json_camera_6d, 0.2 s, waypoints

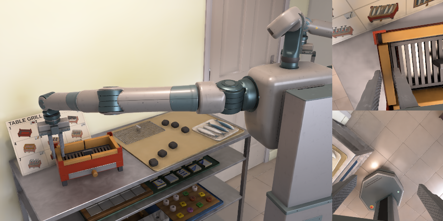R 667 -184 1662, 2 92 40, 93 13 -33, 128. L -487 199 1450, 1 92 40, 91 -18 38, 26. Base. Camera 873, -1 -92 -40
{"right": {"position": [0.667, -0.184, 1.662], "rotation": [0.359, -0.379, 0.853, 0.933, 0.130, -0.335], "gripper": 0.128}, "left": {"position": [-0.487, 0.199, 1.450], "rotation": [-0.424, -0.354, 0.834, 0.906, -0.178, 0.384], "gripper": 0.026}, "base": [0.000, 0.000, 0.000]}

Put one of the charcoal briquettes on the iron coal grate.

{"right": {"position": [0.667, -0.184, 1.662], "rotation": [0.359, -0.378, 0.853, 0.933, 0.130, -0.335], "gripper": 0.128}, "left": {"position": [-0.486, 0.184, 1.446], "rotation": [-0.423, -0.360, 0.831, 0.906, -0.175, 0.385], "gripper": 0.026}, "base": [0.000, 0.000, 0.000]}
